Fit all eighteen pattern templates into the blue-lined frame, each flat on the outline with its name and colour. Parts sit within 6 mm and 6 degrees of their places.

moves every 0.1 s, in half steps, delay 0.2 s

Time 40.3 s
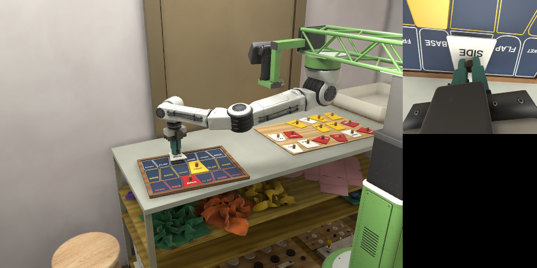C523 R469680617500600500416500445012e538619570

R500522500
R500518498
R500514498
R502508500
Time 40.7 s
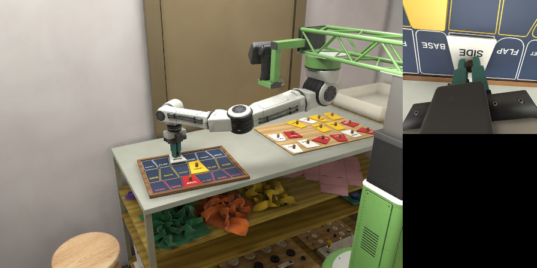C523 R469683617500600500416500445012e538621571

hold
R500500500
hold
hold
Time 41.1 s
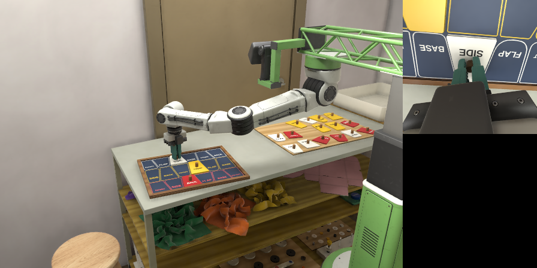C523 R469685617500600500416500445012e538622571

R500500500500500500521
hold
hold
hold
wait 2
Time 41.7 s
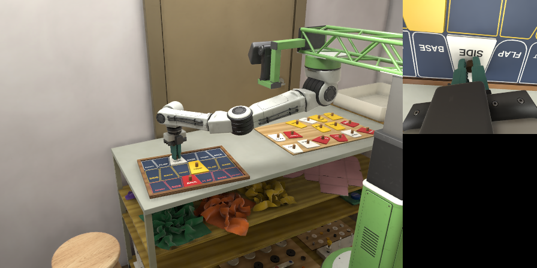C523 R469685617500600500416500445012e538622571

hold
hold
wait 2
R500488500
R502476500
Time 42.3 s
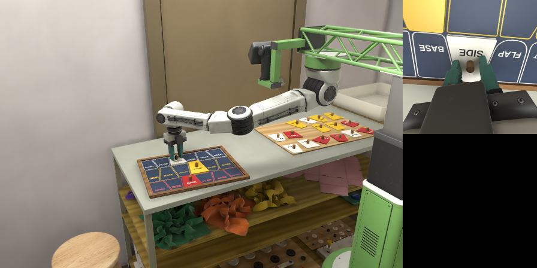C523 R469685617500600500416500445033e538623571

R507464505500504500500
R516456514500508500500
R535454531500518500500
R553462545500528500500e504488485
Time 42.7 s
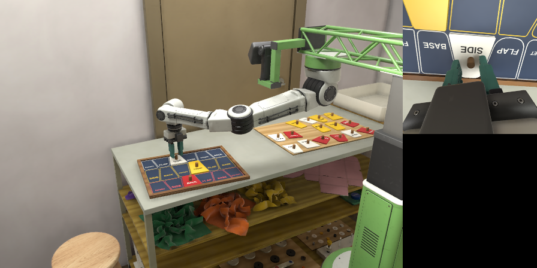C523 R470681617500600500416500446033e538621570

R567478557500534500500e504494487
R576492561500536500500e503504493
R580500561500538500500e503508495
R580498559500540500500e500506502
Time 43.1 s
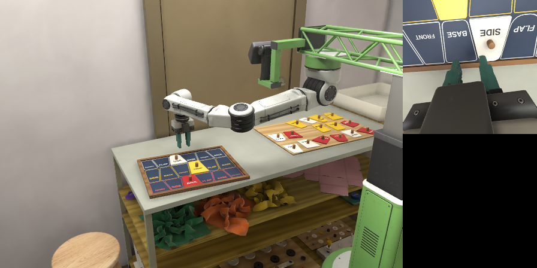C523 R480673626500600500407500462033e538618567

R581500556500540498500e499508506
R583500556500538498500e499508506
R585500554500538498500e496506513
R586498550500538498500e496504513
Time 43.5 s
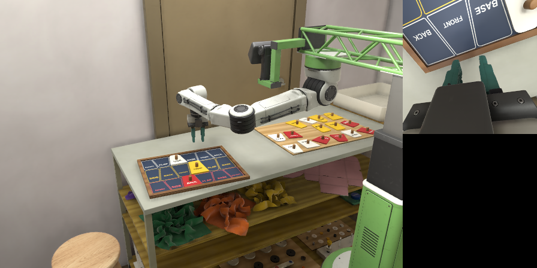C523 R497673638499600500400499491033e539620567

R588500547502538498500e494504517
R588500545502538500500
R589500543500540500500
R591498541500540500500
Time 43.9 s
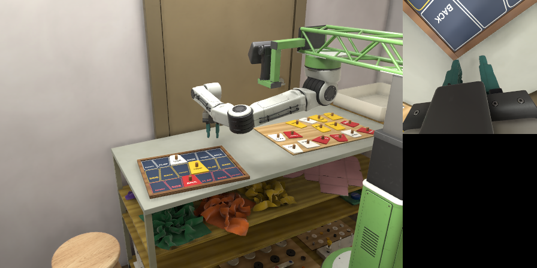C523 R516673649500600500402500519033e538621570

R591500539500538500500e491504532
R592500535500538498500e489498534
R594500532500538498500
R596498530500538500500
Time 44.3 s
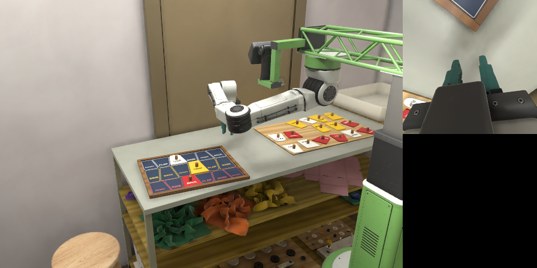C523 R535673658499600500411499547033e536622576

R595498526500538500500
R596500522500540498500e492504552
R598500520500540498500e490498556
R598500518500538500500
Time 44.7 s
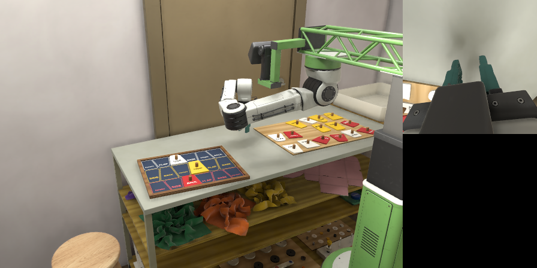C523 R555673665499600500428499570033e534623585

R597500516500538500500
R599498513500538498500
R600498509500538498500e502504583
R600500505500538500500e508504590
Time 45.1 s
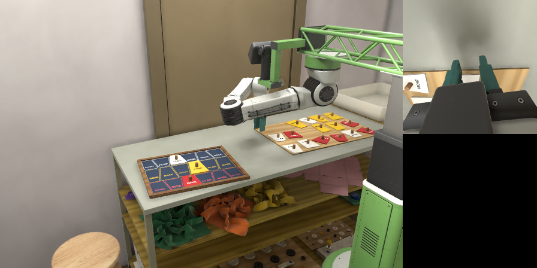C523 R576673668499600500452500588033e533624599

R597500501500538500500e512506591
R599500499500540498500e521506598
R599500497500540500500e528502607
R600500495500538500500
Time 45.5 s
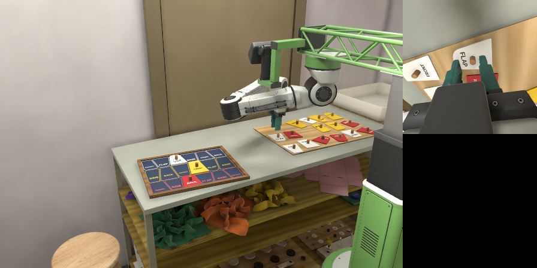C523 R598673670500600500478500598033e534625618

R598498493500538498500
R598498491500538498500
R599500487500538500500
R599504485500538500500e579506609
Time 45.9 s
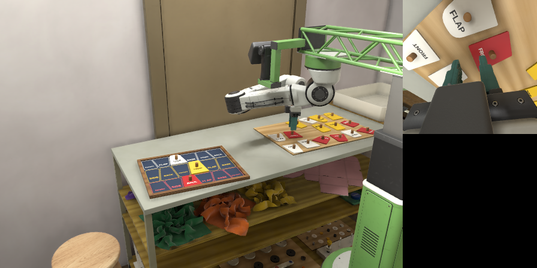C523 R619673669500600500508500600033e542626642

R596508481500538500500e586506600
R594512482500538498500e590510588
R582516481500532498500
R564518484500526500500
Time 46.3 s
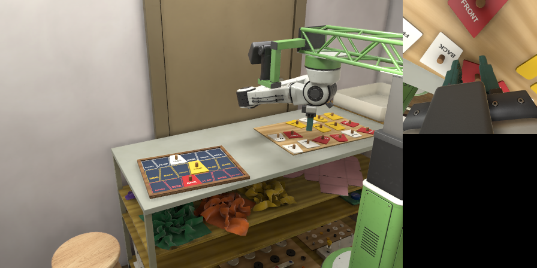C523 R640674665499600500535500593033e559628665

R539514490500516500500
R519510495500508500500
R508504497
hold
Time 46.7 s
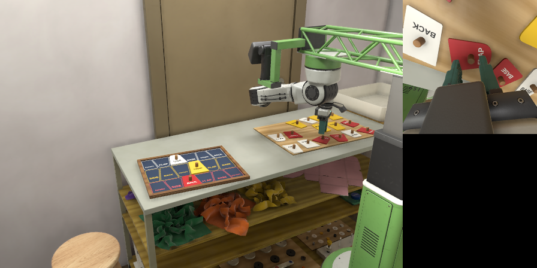C523 R654678662499600500553500585033e574630677

hold
hold
hold
R498510502
R498520502
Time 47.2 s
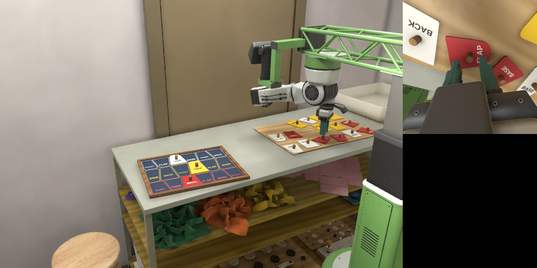C523 R655678662499600500554500584033e575631677

R500528500
R500530498
R500524498
R500514500
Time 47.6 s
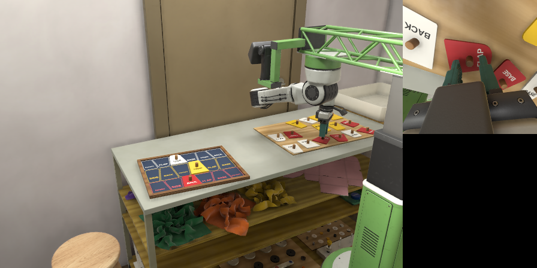C523 R655682662499600500554500584033e574633676

R500506500
R500502500
hold
hold
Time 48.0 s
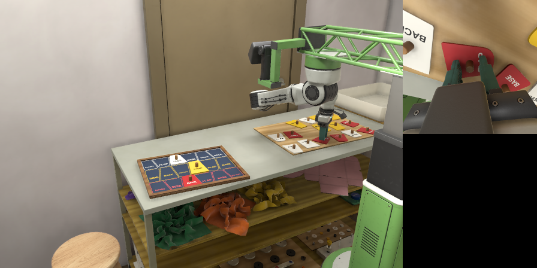C523 R655686662500600500554500584033e574635675

R500500500500500498467
hold
R500498500500500500500
hold
hold
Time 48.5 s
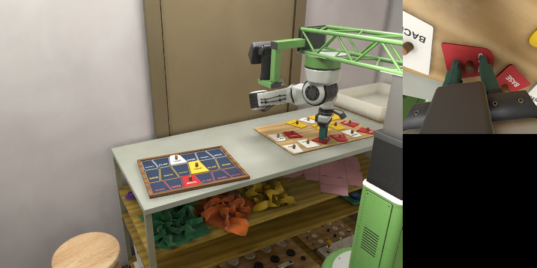C523 R655686662500600500554500584033e573635674

hold
hold
hold
hold
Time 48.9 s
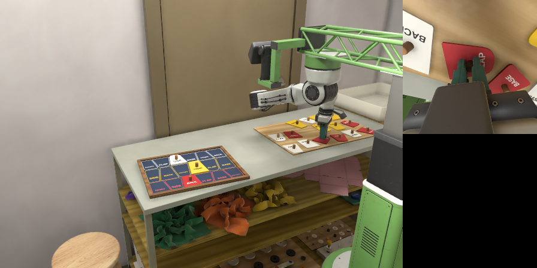C523 R655686662500600500554500584012e574635674

hold
R500490500
R498476500e501482508
R490462501500504500500e493470507
R479454505500508500500
R451454511500516500500
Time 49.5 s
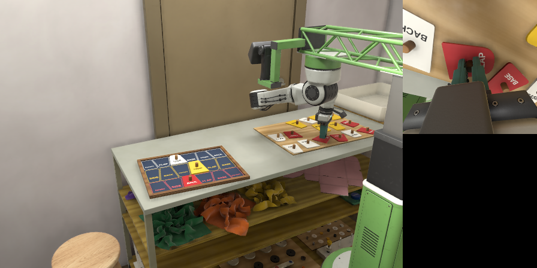C523 R655683662500600500554500584012e574634675

R422462518500524500500
R402478521500528500500
R394492520500532500500
R389498517500534502500e401466383
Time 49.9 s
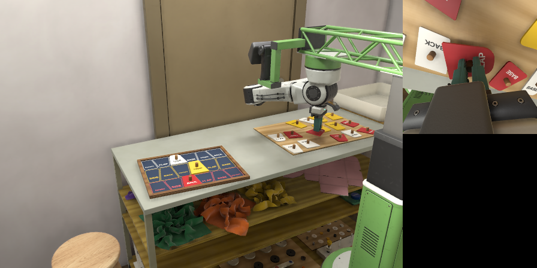C523 R645674665500600500563500578012e563626669

R387498513500534502500e417464377
R388498509500534500500e430468371
R387500505500534500500
R387500501500534502500
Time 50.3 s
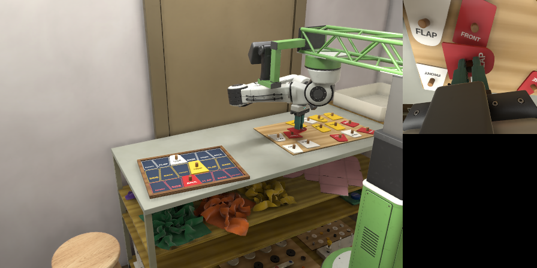C523 R621673668500600500580500560012e542619645

R388498497500536502500e471494377
R389498488500536500500e483508375
R388500483500534500500e494512382
R389500476500534502500e501508389
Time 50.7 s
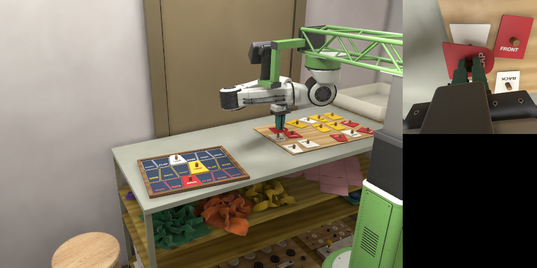C523 R597673669500600500592500538012e532615617

R393500472500534502500e506502396
R393498464500534502500e513502401
R396500457500536500500
R401500448500536500500
